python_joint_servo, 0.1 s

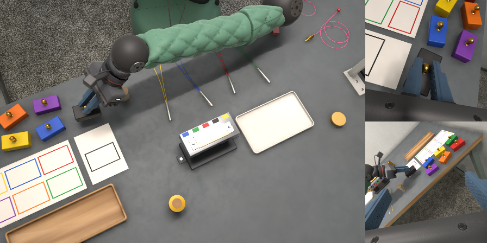R joints 26 63 -35 132 46 -35 -134, 692 -220 287, 72 60 -36, 48 -80 -37, 110. L joints 33 32 -36 97 -140 60 7, 902 174 86, 62 -36 -70, -49 -87 1, 13. Torso joints 754. Camera 1070 496 882, -31 -9 -95, -47 88 7
right.servo_j([0.456, 1.106, -0.605, 2.301, 0.800, -0.613, -2.330])
right.gripper.move(0.110)
left.servo_j([0.580, 0.559, -0.623, 1.696, -2.436, 1.051, 0.115])
left.gripper.move(0.013)
torso.move(0.754)

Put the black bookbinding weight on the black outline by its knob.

left.servo_j([0.603, 0.564, -0.608, 1.636, -2.431, 1.030, 0.103])
left.gripper.move(0.000)
